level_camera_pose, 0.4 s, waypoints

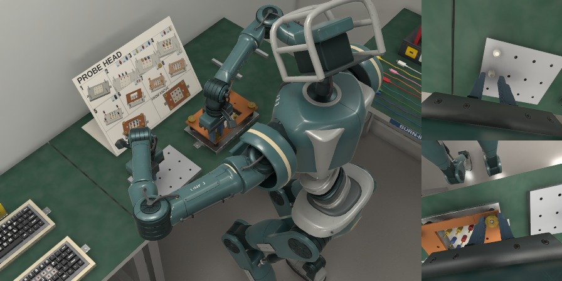R 8 1286 1047, 0 100 -1, -67 0 -74, 27. L -203 1304 881, 0 100 0, 68 0 74, 28. Base. Camera 1357, -1 78 62, 100 1 0
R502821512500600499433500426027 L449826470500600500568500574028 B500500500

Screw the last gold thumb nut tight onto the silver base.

R502821512501600500400501507000
